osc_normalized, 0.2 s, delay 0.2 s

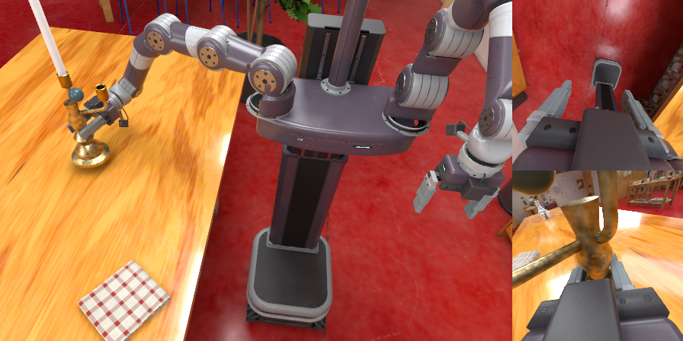R 108 -758 137, 86 -46 -20, -47 -88 -2, 43. L 393 186 318, 0 0 -100, 0 -100 0, 94. Camera 873 -183 871, -68 -3 -73, -10 99 6

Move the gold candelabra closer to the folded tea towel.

[0.168, 0.208, 0.002, 0.006, 0.003, 0.133, 0.28, 0.002, 0.000, -0.001, 0.000, 0.000, 0.000, -1.00]
